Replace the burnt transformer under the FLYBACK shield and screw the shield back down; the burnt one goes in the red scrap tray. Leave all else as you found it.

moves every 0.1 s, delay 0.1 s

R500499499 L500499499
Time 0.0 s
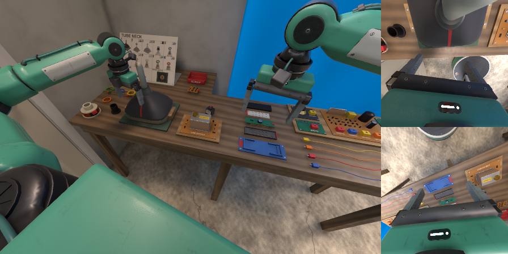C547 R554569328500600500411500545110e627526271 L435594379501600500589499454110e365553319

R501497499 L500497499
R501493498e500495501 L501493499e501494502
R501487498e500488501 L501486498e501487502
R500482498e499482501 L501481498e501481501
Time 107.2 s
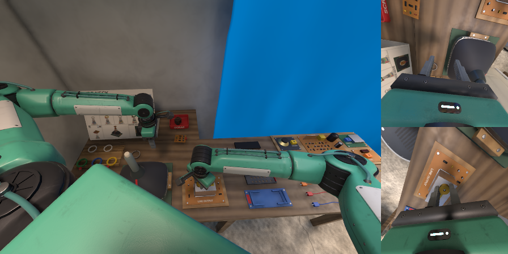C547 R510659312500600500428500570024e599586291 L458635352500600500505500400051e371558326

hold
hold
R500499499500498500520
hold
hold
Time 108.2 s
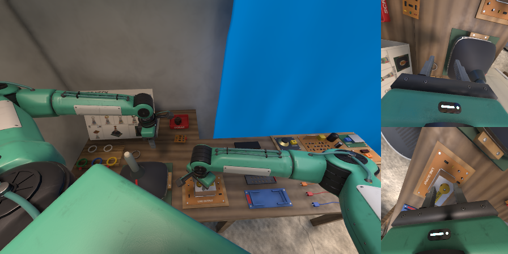C547 R510657312500600500427501568044e599585291 L458635352500600500505500400051e371558326

R508461496e510477502
R518459493e521477496
R526461489e527477491
R530466488
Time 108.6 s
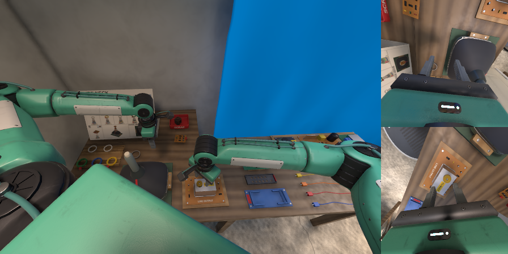C547 R514642310500600500427500568044e604576291 L458635352500600500505500400051e371558326

R530473488501500500500
R525481490
R518487492500500500500
R509493495
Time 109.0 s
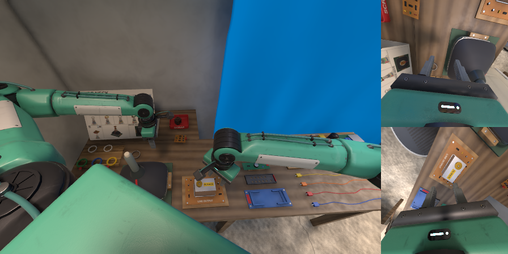C547 R525630306500600501427499568044e616569286 L458635352500600500505500400051e371558326

hold
hold
hold
hold
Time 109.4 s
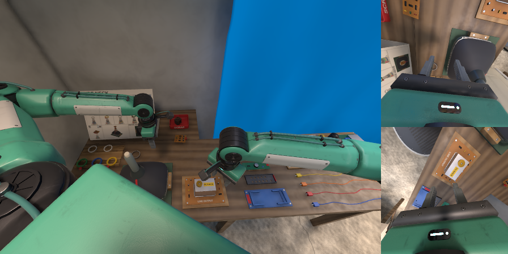C547 R528629305500600500427500568044e618568284 L458635352500600500505500400051e371558326

hold
hold
hold
hold
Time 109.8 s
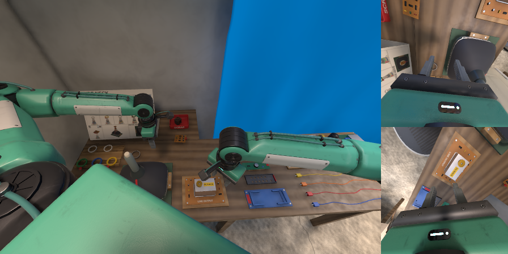C547 R528629305500600500427500568044e618568284 L458635352500600500505500400051e371558326

hold
hold
hold
hold
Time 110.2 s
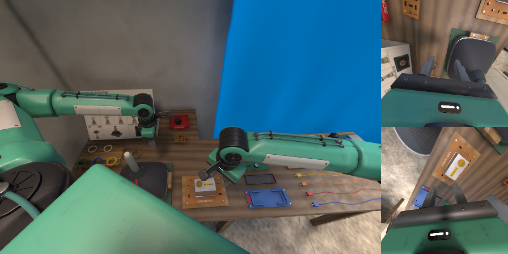C547 R528629305500600500427500568044e618568284 L458635352500600500505500400051e371558326

done
